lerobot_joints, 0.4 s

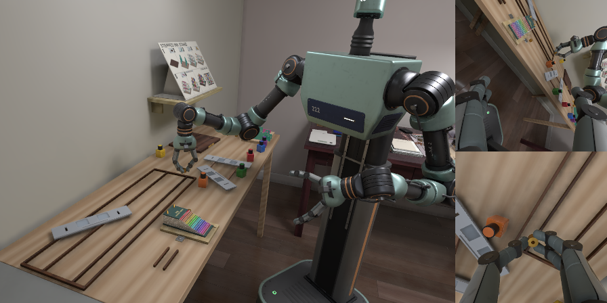R joints 18 28 96 29 -112 22, 489 -387 82, 0 0 -100, 95 -32 0, 5, tips 0 -11 145, 12 11 146, -12 10 146. L joints -30 13 139 60 -72 95, 330 74 149, 35 -79 -50, -27 -60 75, 126, tips 0 75 145, 12 -74 147, -12 -74 147. Torso joints 731. Base. Camera 957 594 615, -52 -76 -39, -83 55 5
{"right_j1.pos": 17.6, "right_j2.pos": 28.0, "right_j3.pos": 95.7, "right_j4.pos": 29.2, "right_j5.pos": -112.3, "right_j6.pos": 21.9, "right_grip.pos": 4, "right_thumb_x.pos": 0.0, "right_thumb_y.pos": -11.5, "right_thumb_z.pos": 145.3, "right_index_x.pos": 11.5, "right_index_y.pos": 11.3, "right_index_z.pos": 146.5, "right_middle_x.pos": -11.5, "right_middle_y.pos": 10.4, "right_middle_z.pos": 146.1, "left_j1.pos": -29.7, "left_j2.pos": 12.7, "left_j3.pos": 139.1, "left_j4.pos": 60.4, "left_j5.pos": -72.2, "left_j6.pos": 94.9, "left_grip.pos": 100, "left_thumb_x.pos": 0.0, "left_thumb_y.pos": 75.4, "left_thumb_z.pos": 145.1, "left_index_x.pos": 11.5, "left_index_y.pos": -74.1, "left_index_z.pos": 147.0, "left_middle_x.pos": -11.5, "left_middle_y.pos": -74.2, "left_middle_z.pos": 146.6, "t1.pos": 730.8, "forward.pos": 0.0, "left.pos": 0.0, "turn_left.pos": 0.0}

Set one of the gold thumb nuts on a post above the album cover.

{"right_j1.pos": 17.5, "right_j2.pos": 28.1, "right_j3.pos": 95.8, "right_j4.pos": 29.2, "right_j5.pos": -112.0, "right_j6.pos": -27.8, "right_grip.pos": 0, "right_thumb_x.pos": 0.0, "right_thumb_y.pos": -2.8, "right_thumb_z.pos": 141.5, "right_index_x.pos": 11.5, "right_index_y.pos": 2.4, "right_index_z.pos": 143.2, "right_middle_x.pos": -11.5, "right_middle_y.pos": 3.6, "right_middle_z.pos": 143.2, "left_j1.pos": -29.7, "left_j2.pos": 12.7, "left_j3.pos": 139.1, "left_j4.pos": 60.4, "left_j5.pos": -72.2, "left_j6.pos": 94.9, "left_grip.pos": 100, "left_thumb_x.pos": 0.0, "left_thumb_y.pos": 75.4, "left_thumb_z.pos": 145.5, "left_index_x.pos": 11.5, "left_index_y.pos": -73.4, "left_index_z.pos": 147.2, "left_middle_x.pos": -11.5, "left_middle_y.pos": -73.7, "left_middle_z.pos": 146.7, "t1.pos": 730.8, "forward.pos": -0.1, "left.pos": -0.1, "turn_left.pos": 0.0}
